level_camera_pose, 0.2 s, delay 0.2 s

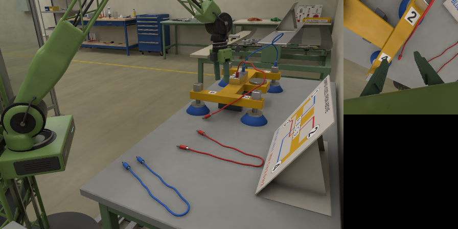R 215 348 1156, 9 99 -8, 37 -11 -92, 64. Base. Camera 533, -1 40 91, 100 4 0
R554587539509599492537489408064 B500500500

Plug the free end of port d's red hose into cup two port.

R548593527488599511545515412064
